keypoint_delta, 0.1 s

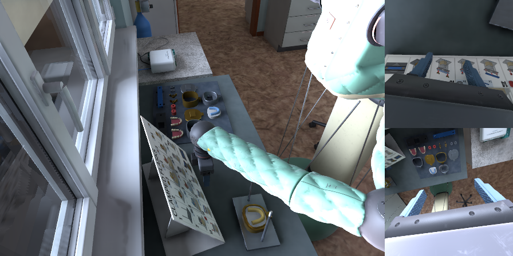R -36 272 1174, 0 100 0, -16 0 99, 110. L 11 804 588, 0 100 0, 13 0 -99, 71. Camera 882, -3 69 72, 100 4 0

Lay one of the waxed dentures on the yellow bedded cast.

R499501500501499500501499500 L479499555500499500501499500
